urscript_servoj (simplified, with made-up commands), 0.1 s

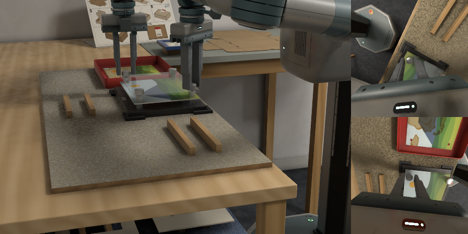R joints 113 23 -111 93 -69 78 156, 627 -95 87, 0 0 -100, -100 4 0, 32. L joints 102 33 -90 122 102 -91 -144, 483 108 86, 1 0 -100, 80 60 0, 32. Torso joints 580. Base. Camera 882 1459 452, -24 -92 -31, -97 26 -1
right: servoj([1.9787, 0.4023, -1.9396, 1.6239, -1.2058, 1.3626, 2.7246])
right: rq_move(192)
left: servoj([1.7858, 0.5729, -1.5629, 2.1246, 1.7798, -1.5808, -2.5120])
left: rq_move(191)
set_torso([0.580])
set_base([0.000, 0.000, 0.0000])

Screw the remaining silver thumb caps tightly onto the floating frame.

right: servoj([1.9739, 0.4037, -1.9347, 1.6231, -1.2097, 1.3664, 2.6817])
right: rq_move(178)
left: servoj([1.7865, 0.5721, -1.5663, 2.1237, 1.7795, -1.5780, -2.4692])
left: rq_move(177)
set_base([0.000, 0.000, -0.0001])
